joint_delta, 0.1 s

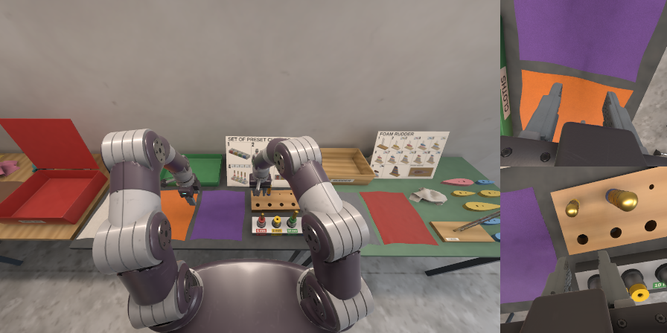R joints -19 35 26 83 0 36 20, 473 -44 143, 0 0 -100, -1 -100 0, 36. L joints 11 23 27 99 1 31 -102, 431 258 168, 0 -1 -100, -100 1 0, 52. Torso joints 783. Base. Head 0 48. Camera 22 1 838, 67 0 -74, 0 -100 0

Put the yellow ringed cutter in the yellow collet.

R508560473432499531493500 L500500500500500501500500
